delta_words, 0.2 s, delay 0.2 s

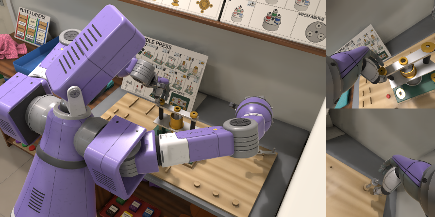R 369 953 994, 0 100 0, 53 0 85, 52, tips 15 14 124, 24 80 125, 6 80 125, -10 40 66. L -2 868 1061, 1 100 -1, -49 0 -87, 31, tips 15 -23 125, 24 -69 125, 6 -69 125, -10 -40 66. Base. Camera 1100, 0 65 76, 100 -1 0

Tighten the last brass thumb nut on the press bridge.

R right 0 open 1t500500500i500500500m500501500r500500500 L left 1 down 1 ccw 51 tipleft 1 open 1t500500500i500500500m500500500r500500500 B500500500
